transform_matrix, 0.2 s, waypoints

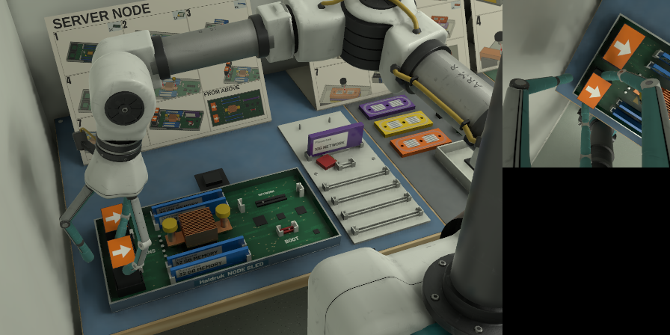R 420 284 921, 0 23 -97, 1 -97 -23, 59, tips 0 -33 199, 33 17 200, -33 17 200. Camera -167 242 1575, 71 -23 -66, -33 -94 -2
matrix: 1.000 0.015 0.005 0.420 0.013 -0.973 0.230 0.284 0.008 -0.230 -0.973 0.921; gripper: 0.059; thumb: 0.000 -0.033 0.199; index: 0.033 0.017 0.200; middle: -0.033 0.017 0.200

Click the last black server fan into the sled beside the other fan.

matrix: 1.000 0.015 0.006 0.421 0.013 -0.973 0.230 0.285 0.009 -0.230 -0.973 0.918; gripper: 0.045; thumb: 0.000 -0.033 0.200; index: -0.011 0.009 0.187; middle: 0.010 0.010 0.187
